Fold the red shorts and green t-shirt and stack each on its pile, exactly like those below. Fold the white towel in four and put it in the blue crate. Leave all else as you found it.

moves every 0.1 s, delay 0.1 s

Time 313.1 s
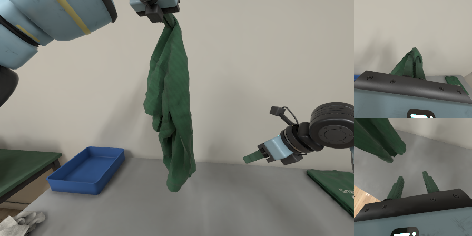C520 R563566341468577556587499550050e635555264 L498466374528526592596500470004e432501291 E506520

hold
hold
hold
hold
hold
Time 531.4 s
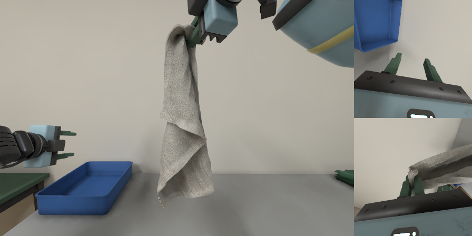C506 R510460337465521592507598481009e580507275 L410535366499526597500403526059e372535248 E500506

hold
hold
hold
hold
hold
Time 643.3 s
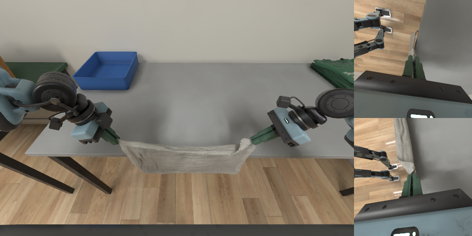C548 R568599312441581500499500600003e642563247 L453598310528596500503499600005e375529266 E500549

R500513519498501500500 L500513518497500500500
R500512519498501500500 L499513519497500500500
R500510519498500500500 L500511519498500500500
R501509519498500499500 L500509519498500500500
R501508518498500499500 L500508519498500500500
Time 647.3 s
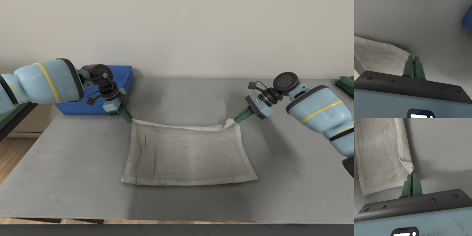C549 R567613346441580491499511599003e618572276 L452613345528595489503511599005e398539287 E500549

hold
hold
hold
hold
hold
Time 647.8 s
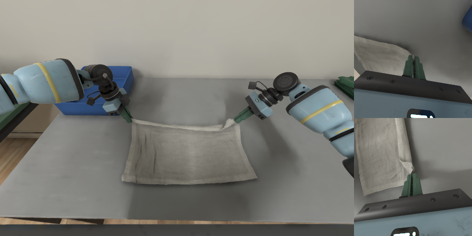C549 R567613347441580491499510599003e618572276 L452612345528595489503510599005e398539288 E500549

hold
R500502501498500499500 L500502501498500500500
R500505502497500499500 L500504502497500500500
R501507503495500498500 L500506502496500500500
R501508503494500497500 L500507503495500500500
R501509503494499497500 L500508503495500501500
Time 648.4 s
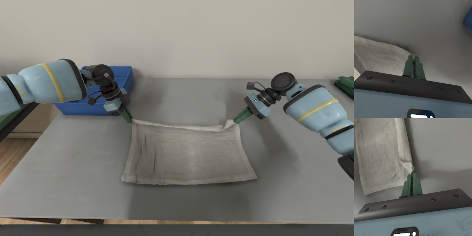C548 R568615348443581486499516599003e614572280 L452614346528595485503515599005e402541290 E500549

R501510504494499497500 L500508503495500501500
R501509504494500497500 L501508503494501500500
R501509503494500497500 L500508504494500500500
R501509503494500497500 L500507504495500501500
R501508503494500498500 L500506503495500501500
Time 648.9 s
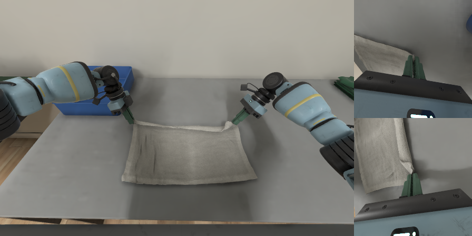C548 R568620349447582477499526596003e607570285 L452618348527593476503524597005e408545293 E500549

R500507503495499498500 L500505502496500500500
R500505502496499498510 L501504501497500500500
R501502501499500499507
R502499501502500500522 L500501500
R503498501503500500500
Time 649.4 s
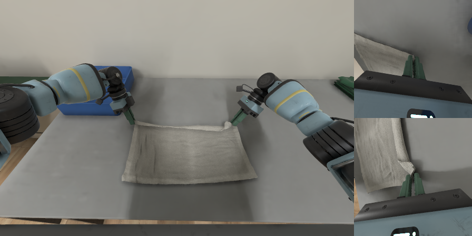C548 R568623350450582471500534594009e599568290 L452621349527592470503531595005e415548295 E500549

R503498501503500500518
R502497501503500500500
R502498500503500500500
R501499500
hold
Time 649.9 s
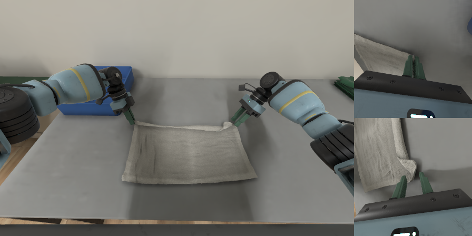C548 R570622351450583476500528596034e603569288 L452621349527592470503530595005e415549295 E500549

hold
hold
hold
R500495500500499497500
R500491500499499494500
R499491499499498493500
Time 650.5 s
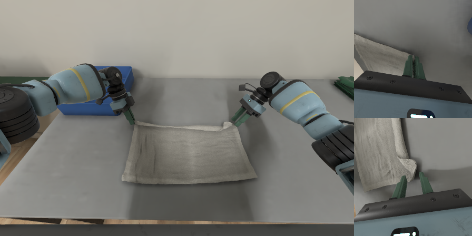C548 R570621351451584476499528596034e603568288 L452621349527592470503530595005e414549295 E500549

R498494499498497492500
R496497502497497491500
R494500504497497490500
R491502505498497491500
R490502506498497492500
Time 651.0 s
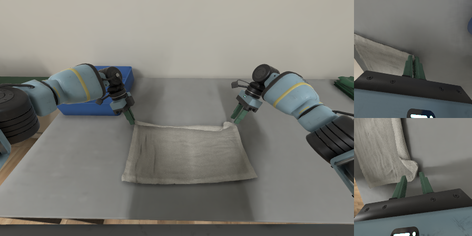C548 R568618352467590470500531595034e598564292 L452621349527592470503530595005e415549295 E500549

R490503507498498493500
R491502507499498494500
R494501504499499496500
hold
hold
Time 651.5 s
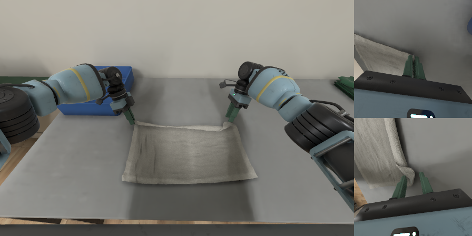C548 R563619355479592466500534594034e585560297 L452621349527592470503530595005e415549295 E500549

L500500500499500500500
L500500500
hold
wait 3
R500503499
R499506499500500500497
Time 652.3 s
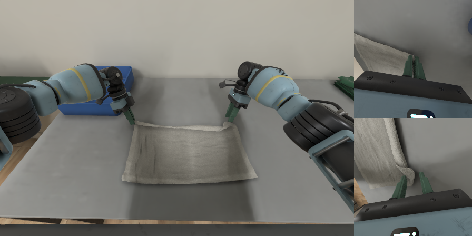C548 R563619355479592466500534594034e585560297 L452621349527591469503531595005e415549296 E500549

R498508498
R497509498
R498509498
R498507499
hold
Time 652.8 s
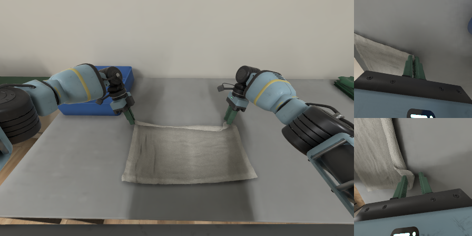C548 R562623354479592466500534594031e585563296 L452621349527591469503531595005e415549296 E500549

R500501500500500500494
R500501499
R500501497500500500490
R500500497
R500499497500500500494
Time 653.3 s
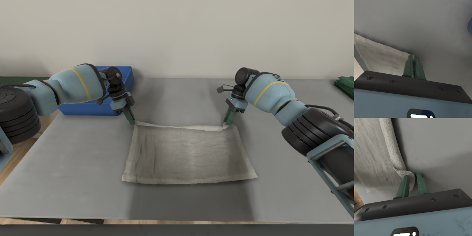C548 R562625353479592466500534594021e586564296 L452621349527591469503531595005e415549295 E500549

R500499497
R500500497500500500493
R500500496500500500493
R500500496500500500495
R500500497
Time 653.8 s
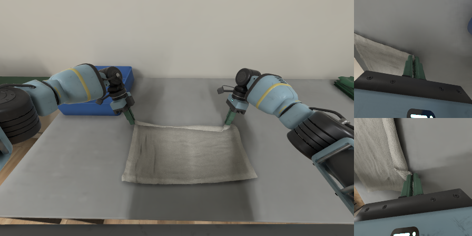C548 R562624351479592467500534594005e589565294 L452621349527591469503531595005e415549296 E500549

hold
hold
hold
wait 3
R501498501501500501500
R502496502502500502500
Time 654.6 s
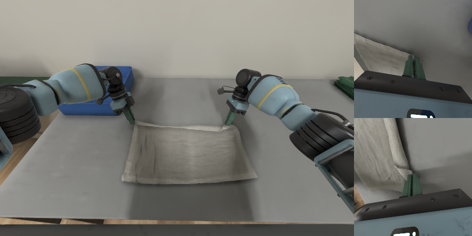C548 R562624351479592467500534594002e591566294 L452621349527591469503531595005e415549296 E500549

R503495503503501502500
R504494503503501503500
R505493504503501503500
R504494504503501503500
R504495505504501504500 L500500502501500500500
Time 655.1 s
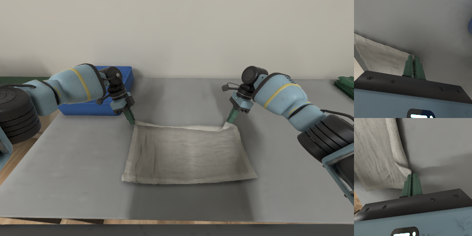C548 R564621352474592472500529596002e595566293 L452621349527591469503531595005e415549296 E500549

R505497505504501504500 L500499503502500500500
R505499506504501504500 L500498504503500500500
R505500506505501504500e509499497 L500499505504500500500
R505500507505501505500 L500499506504500500500
R505499507505500505500 L501498506505500500500
